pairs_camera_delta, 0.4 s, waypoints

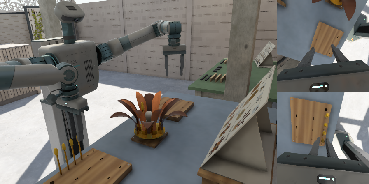R -242 176 824, 5 94 35, -83 -15 53, 26. L 211 -108 1225, 6 94 34, -100 3 8, 73. Base. Camera 578, -5 -94 -34

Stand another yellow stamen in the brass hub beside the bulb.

R: position x=+1 y=+7 z=+3 rotation rx=-0.1 ry=+0.0 rz=-0.1 | L: position x=+0 y=+0 z=+0 | base forward=+0 left=+0 turn_left=+0.0
